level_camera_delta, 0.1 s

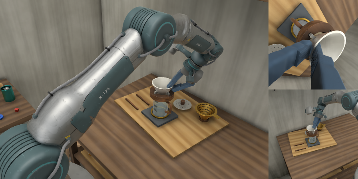R 173 570 865, -47 86 20, -79 -52 33, 5. Base. Camera 757, 1 56 83, 100 -2 0

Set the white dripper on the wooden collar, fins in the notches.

R500503500500500500495 B500500500
